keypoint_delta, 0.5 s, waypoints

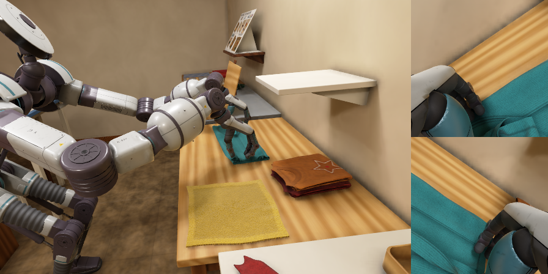R 105 455 866, -4 100 -1, 100 4 8, 37, tips 21 29 153, 30 87 155, 6 87 154. L 133 456 1176, -5 100 -1, -100 -5 -8, 41, tips 21 -28 153, 30 -89 155, 6 -89 155. Base. Camera 493, -3 40 92, 100 7 0

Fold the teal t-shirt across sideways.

R521497501505503500514498501t500500500i500500500m500500500 L524497501507503501516497502t500500500i500500500m500500500 B500500500
